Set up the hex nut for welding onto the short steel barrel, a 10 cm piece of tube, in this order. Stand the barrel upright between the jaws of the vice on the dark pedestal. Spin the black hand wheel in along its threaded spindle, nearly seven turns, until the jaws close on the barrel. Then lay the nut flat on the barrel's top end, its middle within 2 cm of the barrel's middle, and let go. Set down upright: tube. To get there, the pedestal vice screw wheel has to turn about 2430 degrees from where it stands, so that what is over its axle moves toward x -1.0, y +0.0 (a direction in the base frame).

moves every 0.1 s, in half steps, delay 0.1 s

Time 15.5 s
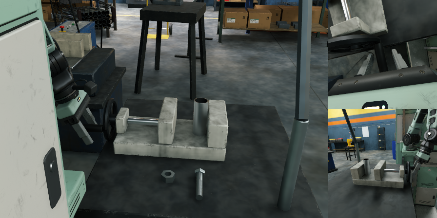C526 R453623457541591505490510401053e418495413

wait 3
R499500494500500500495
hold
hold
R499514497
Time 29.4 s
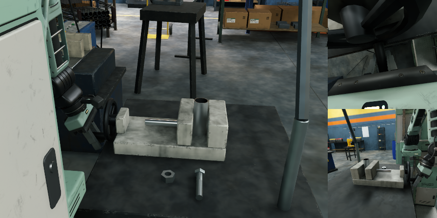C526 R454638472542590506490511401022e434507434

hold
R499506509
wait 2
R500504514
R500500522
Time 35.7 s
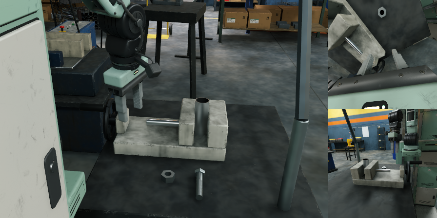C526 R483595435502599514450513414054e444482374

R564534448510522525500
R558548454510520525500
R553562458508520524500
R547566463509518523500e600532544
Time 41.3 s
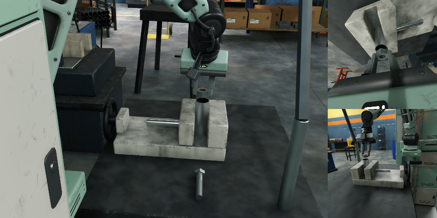C526 R527592464506591540401499516029e464491401

hold
R498500499501500498500
R497504501
R497510501
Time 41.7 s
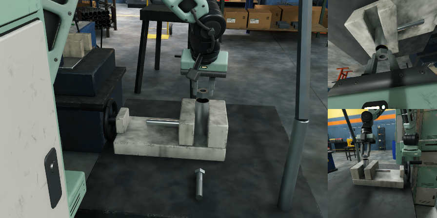C526 R527592464507591540401500516029e464491402

R498512499
R498508499
R498504499
hold
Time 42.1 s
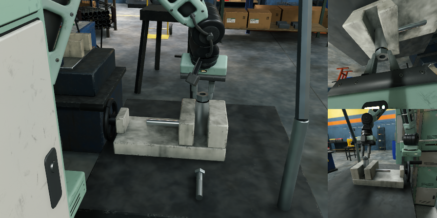C526 R527595464507591540401500516029e465491403

hold
hold
R498498499498500499523
hold
hold
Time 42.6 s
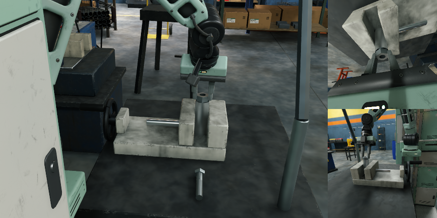C526 R527595464507591540401501516029e465491403

hold
hold
hold
R498494496
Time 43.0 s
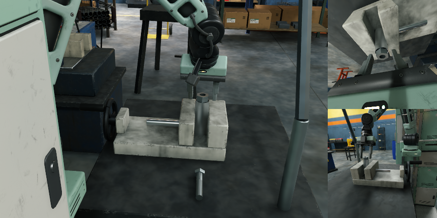C526 R527595464507592540401501516052e465492403

R497488493
R495476490
R495462482
R492448476
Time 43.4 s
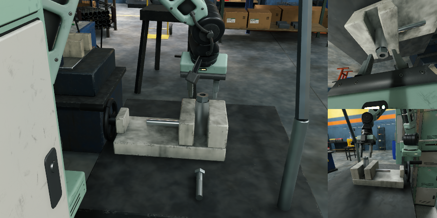C526 R527593463507592540401501516052e464491402

R490434467
R483426460
R473422452
R467430451
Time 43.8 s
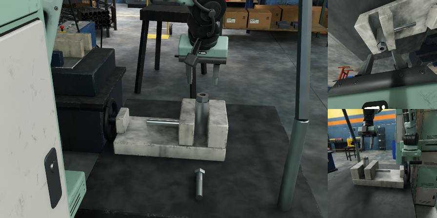C526 R525580457507591540401501516052e457486392

R463440453
R467456462
R477470473
R486484484
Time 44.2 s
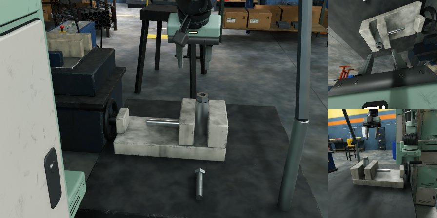C526 R518567447507591540401501516052e449482378

hold
hold
hold
hold
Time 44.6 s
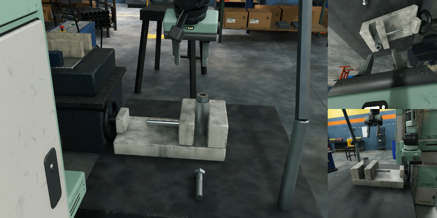C526 R517565445507592540401501516052e447482375

hold
hold
hold
hold
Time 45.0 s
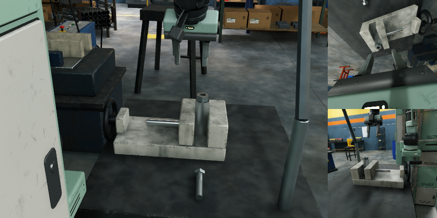C526 R517565445507592540401501516052e447482375

hold
hold
hold
hold
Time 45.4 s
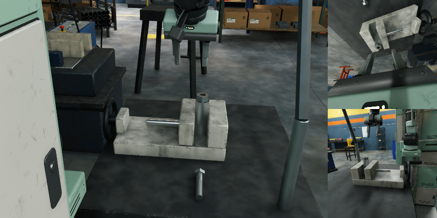C526 R517565445507592540401501516052e447482375

done
